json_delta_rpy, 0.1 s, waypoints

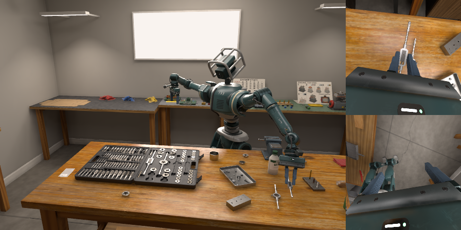R 301 -367 241, 0 1 -100, 0 -100 -1, 110. L 248 826 101, 37 38 -85, 73 -69 1, 20. Base. Camera 1183 1541 756, -39 -87 -29, -91 41 -1

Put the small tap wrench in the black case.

{"right": {"position": {"x": 0.1, "y": -0.7, "z": -1.0}, "rotation": {"roll": -0.4, "pitch": 0.0, "yaw": 0.0}}, "left": {"position": {"x": 0.6, "y": -0.1, "z": 1.2}, "rotation": {"roll": 0.1, "pitch": -0.2, "yaw": 0.9}, "grip": 0.00}, "base": {"forward": 1.1, "left": 0.5, "turn_left": -5.0}}
